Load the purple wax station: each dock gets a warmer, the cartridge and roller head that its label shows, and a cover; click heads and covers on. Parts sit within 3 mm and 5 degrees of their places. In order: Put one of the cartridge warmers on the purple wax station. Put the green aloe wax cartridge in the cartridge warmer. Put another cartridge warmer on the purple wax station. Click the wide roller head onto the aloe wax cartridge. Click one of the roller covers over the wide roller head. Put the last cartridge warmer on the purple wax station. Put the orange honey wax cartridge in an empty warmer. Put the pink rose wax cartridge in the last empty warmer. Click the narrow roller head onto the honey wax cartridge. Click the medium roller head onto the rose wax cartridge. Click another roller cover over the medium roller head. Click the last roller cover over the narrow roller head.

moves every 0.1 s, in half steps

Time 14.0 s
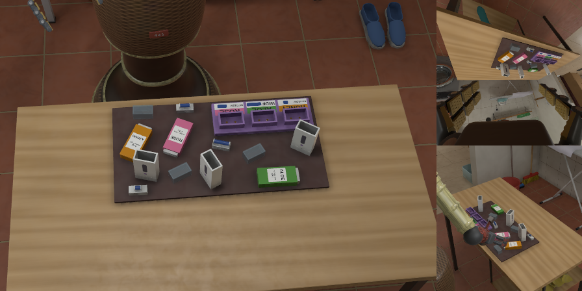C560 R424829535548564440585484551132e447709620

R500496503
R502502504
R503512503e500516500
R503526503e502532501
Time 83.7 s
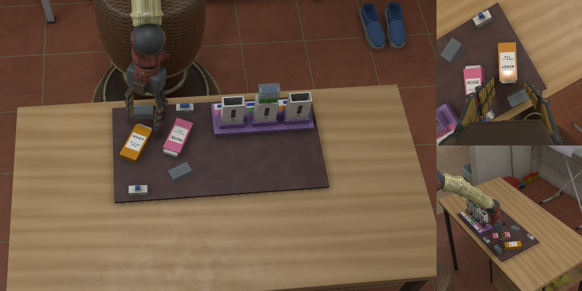C560 R465889501493598482408500538073e464752592

hold
hold
R498514493497500500500
R496528486497500500464
R496536486
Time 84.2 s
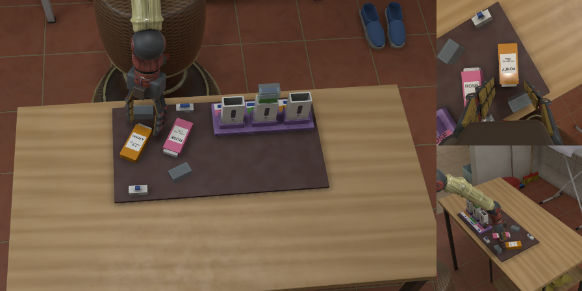C560 R465893499493598481408500538073e464754589

R496530492
R497518497
hold
hold
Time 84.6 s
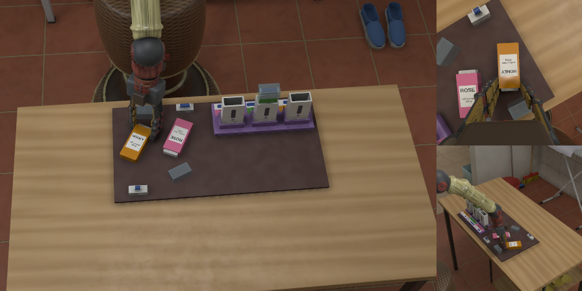C560 R465897498493598481408500538049e464756585

hold
R499496502
hold
hold
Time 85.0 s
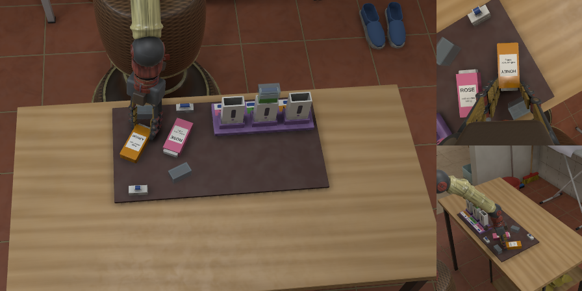C560 R465897498493598481408500538048e464756585

hold
hold
R502496501
hold
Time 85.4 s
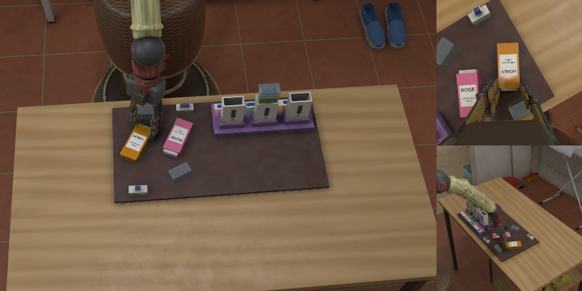C560 R465897498493598481408500538048e464756585

hold
hold
R497472503501496498500
R497448503504490498500
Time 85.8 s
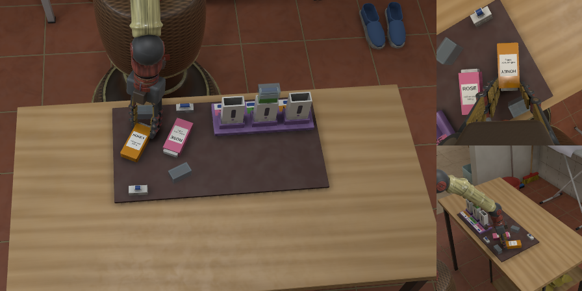C560 R465895498493598481407501537048e464755586

R497426503507480498500
R500418503511470496500
R502416501514466496500
R499422502515464497500
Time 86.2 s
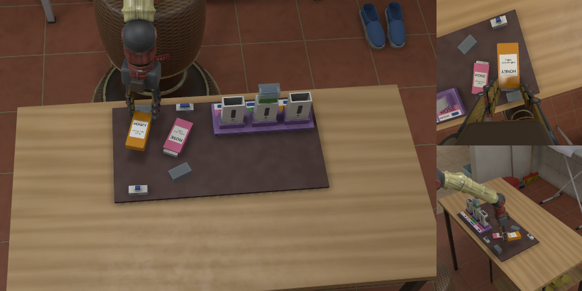C560 R465877498499599489401501515048e462750592

R497428503517464498500
R497428503516464500500
R499432502514464501500
R500434503516464503500
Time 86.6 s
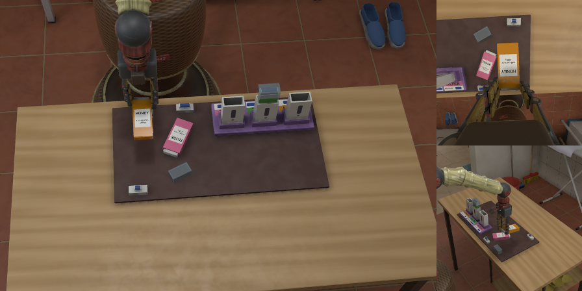C560 R465863499500600501401500488048e462747592

R502436504516464503500
R503438503515464504500
R505440504515464504500
R508442506516466506500
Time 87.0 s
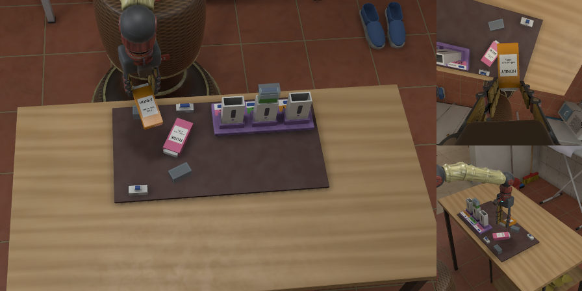C560 R466852499496599510406500465048e463747590

R513444506515466507500
R517446504512464507500
R521450507512464507500
R525452508511466509500
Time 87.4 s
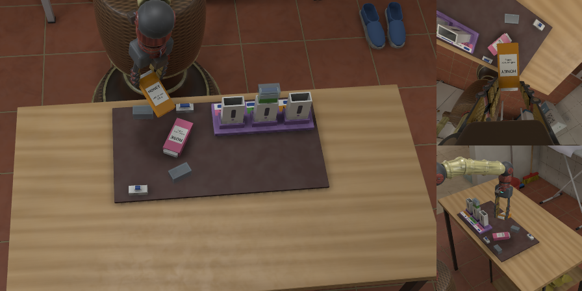C560 R470839500486597519421500439048e466746588

R528458507511466512500
R531460507511464512500
R536464506510464510500
R539468509510466510500
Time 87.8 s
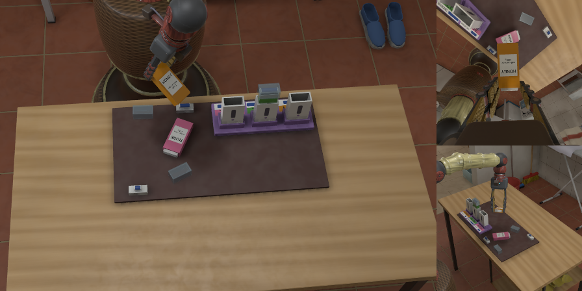C560 R476833501473594520438499422048e471746587

R539472509508466512500
R541476507508466512500
R542482509507466514500
R543486507506466515500
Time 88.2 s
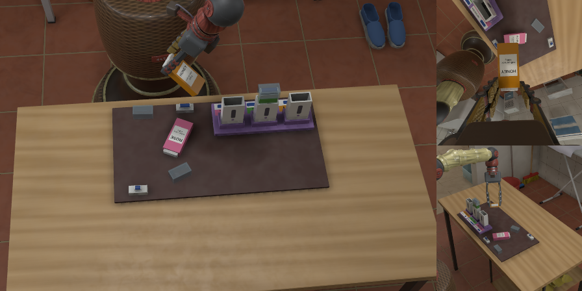C560 R487828503457589516463499407048e477747587

R543488507504464514500
R543490507504464514500
R542492509503466513500
R544494510501466514500
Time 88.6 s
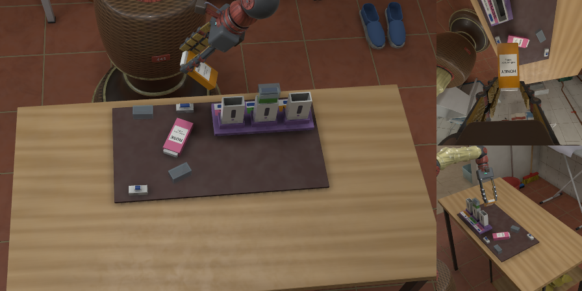C560 R497826504445583505489499401048e484747589

R545494508501466514500
R546494507500464516500
R545496506499464514500
R543496507497466513500
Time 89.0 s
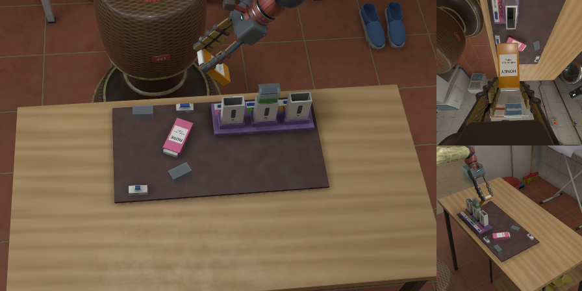C560 R508826505436576489516499401048e489747593

R545496508497466513500
R546496507497466513500
R546496507494464513500
R546494507494464513500
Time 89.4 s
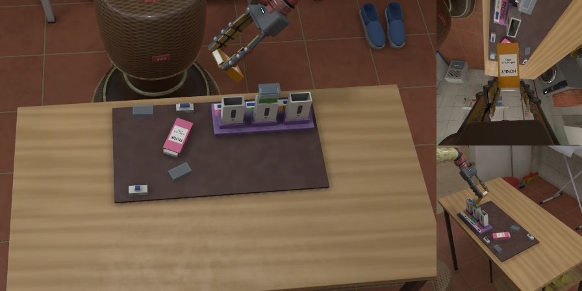C560 R518826506433568469542499409048e493747598

R548494508493464512500
R549496507493466512500
R549496507490466512500
R550494505490464512500
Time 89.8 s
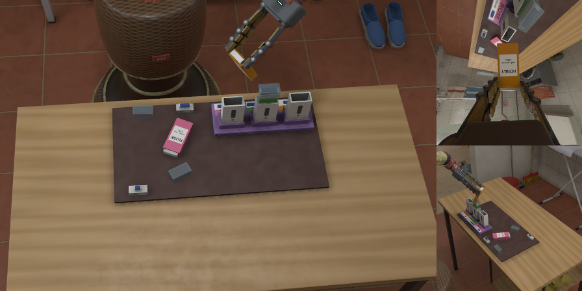C560 R530826507438558448564499423048e495747603

R550494508490464510500
R552494509490466510500
R553494508488464508500
R553496508488464508500
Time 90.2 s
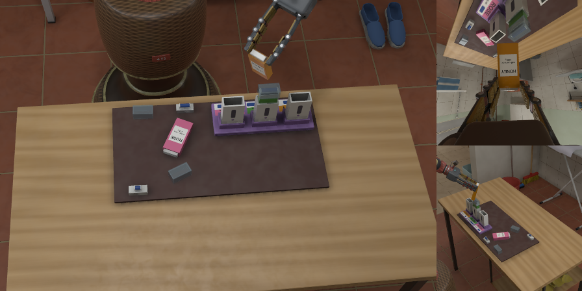C560 R542825509451549428582499443048e496746609

R555496509486464507500
R558494509486466507500
R559496510486466507500
R562494510485464506500
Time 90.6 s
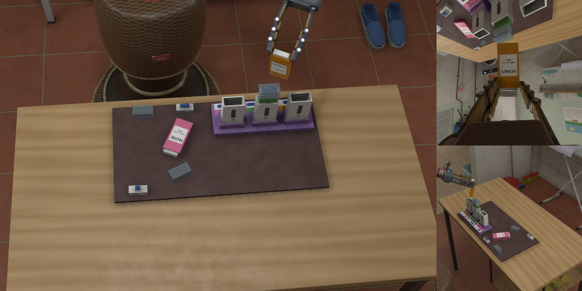C560 R553825510466540415593499463048e496746612

R565498509485464503500
R565502509485464503500
R552518506486468501500
R537532505487470500500
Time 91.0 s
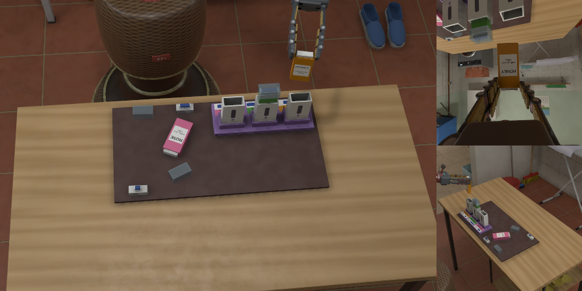C560 R568828512492528404600499491048e496748614

R520544504489474501500
R506550502489476501500
R499552502492480501500
R499548502494486498500
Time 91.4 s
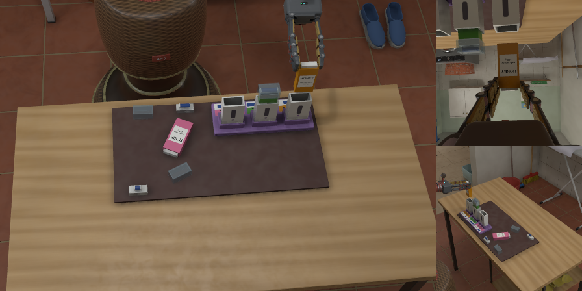C560 R570838512506521402600500506048e498751613

R497532500497492497500
R496518502
hold
R496498502
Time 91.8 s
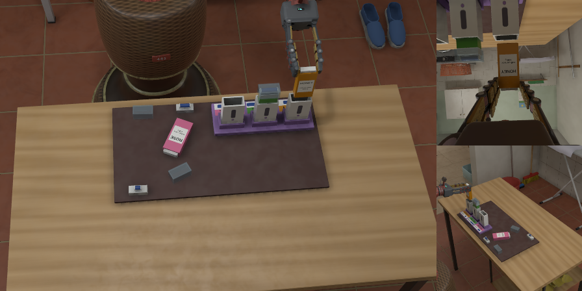C560 R570844512510520403599499510048e499753612

hold
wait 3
R496496502499500502500
hold
hold
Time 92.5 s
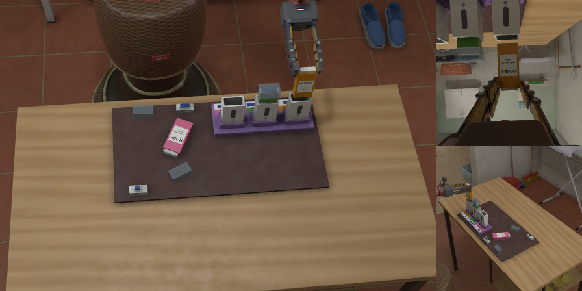C560 R570844512510520402600500510048e500753612

hold
R496502502
R495510503502500501500
R496514505502498501500
R497512503
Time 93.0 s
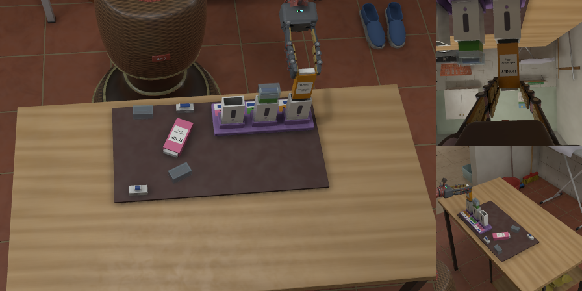C560 R570846513510521403599500510048e500754611

R496512502
R497514503
R497524503
R497536503
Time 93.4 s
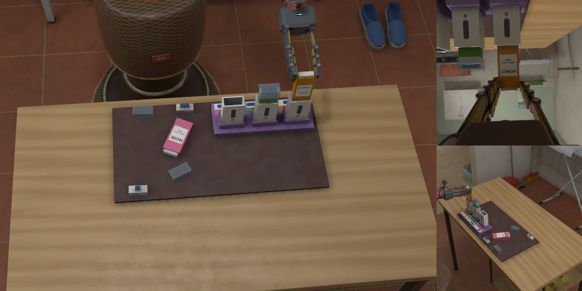C560 R570849513511520403599500511048e503756610

R497548500
R497552500
R497552503
R497550503
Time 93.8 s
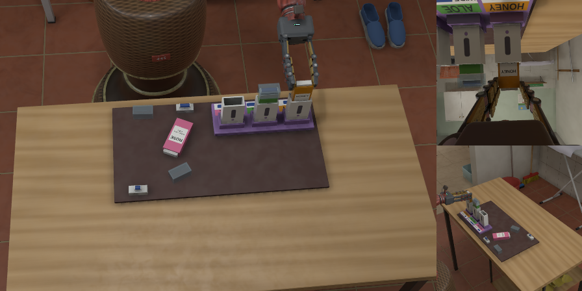C560 R570860513510520403599500510048e509761607

R496538502
R496524502
R497512503
hold
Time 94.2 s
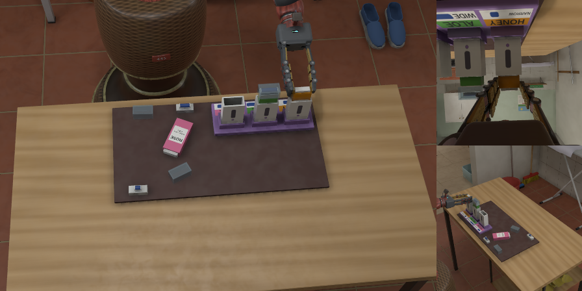C560 R570866513510520403599500510048e512765605

hold
hold
R499496502500500500500
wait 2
R496496502
R496496502500500500515
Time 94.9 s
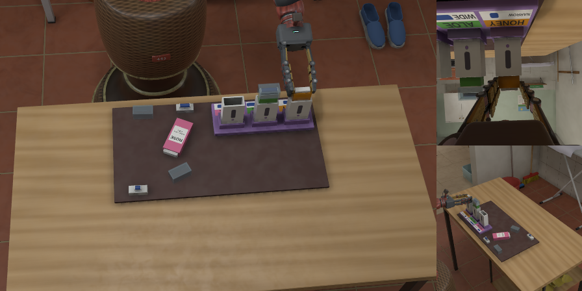C560 R570866513510520403599500510048e512765605

hold
hold
hold
hold
hold
